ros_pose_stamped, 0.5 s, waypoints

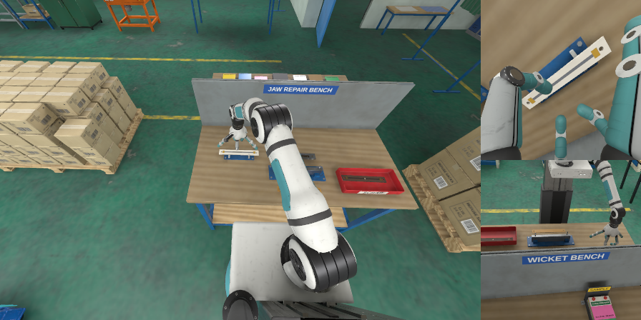R 697 220 111, 0 0 -100, 100 -6 0, 51, tips 0 -33 135, 113 -37 129, 20 27 134, -20 27 134, -112 -37 129. Base. Camera 15 190 943, 56 1 -83, 3 -100 0
pose: {position: {x: 0.6975, y: 0.2202, z: 0.1114}, orientation: {x: -0.728, y: -0.685, z: 0.001, w: 0.000}}
gripper: {position: 0.0510}
thumb: {thumb_x: 0.0000, thumb_y: -0.0332, thumb_z: 0.1347}
index: {index_x: 0.1129, index_y: -0.0368, index_z: 0.1288}
middle: {middle_x: 0.0197, middle_y: 0.0273, middle_z: 0.1343}
ring: {ring_x: -0.0197, ring_y: 0.0272, ring_z: 0.1343}
little: {little_x: -0.1125, little_y: -0.0367, little_z: 0.1292}
base: {forward: 0.0000, left: 0.0000, turn_left: 0.000}

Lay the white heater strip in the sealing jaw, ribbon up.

pose: {position: {x: 0.7025, y: 0.2161, z: 0.0148}, orientation: {x: -0.711, y: -0.704, z: 0.000, w: -0.001}}
gripper: {position: 0.0514}
thumb: {thumb_x: 0.0000, thumb_y: -0.0333, thumb_z: 0.1351}
index: {index_x: 0.1122, index_y: -0.0366, index_z: 0.1294}
middle: {middle_x: 0.0190, middle_y: 0.0267, middle_z: 0.1341}
ring: {ring_x: -0.0196, ring_y: 0.0271, ring_z: 0.1341}
little: {little_x: -0.1121, little_y: -0.0369, little_z: 0.1296}
base: {forward: -0.0001, left: -0.0002, turn_left: 0.000}
